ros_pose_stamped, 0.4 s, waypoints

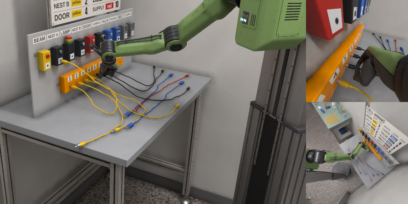R 398 -661 71, 30 -30 -91, -77 -64 -5, 0, tips 16 35 106, 19 50 107, 6 44 65, -10 41 57. Base. Camera 898 922 676, -40 -82 -40, -91 42 6
pose: {position: {x: 0.3981, y: -0.6606, z: 0.0713}, orientation: {x: 0.882, y: -0.419, z: 0.205, w: 0.071}}
gripper: {position: 0.0000}
thumb: {thumb_x: 0.0161, thumb_y: 0.0353, thumb_z: 0.1057}
index: {index_x: 0.0194, index_y: 0.0499, index_z: 0.1073}
middle: {middle_x: 0.0065, middle_y: 0.0436, middle_z: 0.0646}
ring: {ring_x: -0.0097, ring_y: 0.0415, ring_z: 0.0568}
base: {forward: 0.0000, left: 0.0000, turn_left: 0.000}

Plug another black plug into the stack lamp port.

pose: {position: {x: 0.4003, y: -0.6596, z: 0.0722}, orientation: {x: 0.882, y: -0.418, z: 0.205, w: 0.071}}
gripper: {position: 0.0003}
thumb: {thumb_x: 0.0179, thumb_y: 0.0386, thumb_z: 0.1047}
index: {index_x: 0.0194, index_y: 0.0528, index_z: 0.1053}
middle: {middle_x: 0.0065, middle_y: 0.0413, middle_z: 0.0676}
ring: {ring_x: -0.0097, ring_y: 0.0408, ring_z: 0.0613}
base: {forward: 0.0001, left: 0.0000, turn_left: 0.000}
